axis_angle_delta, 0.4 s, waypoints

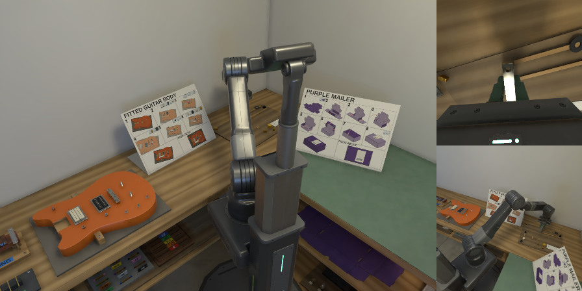R 654 -283 921, 0 0 -100, 14 -99 0, 19. Base. Camera -783 451 1869, 75 -31 -59, -40 -91 -4

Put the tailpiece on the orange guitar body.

position: -3.9 6.1 5.0; rotation: -0.26 0.95 0.18 0.1; gripper: 0.0
base: 0.0 0.0 0.0
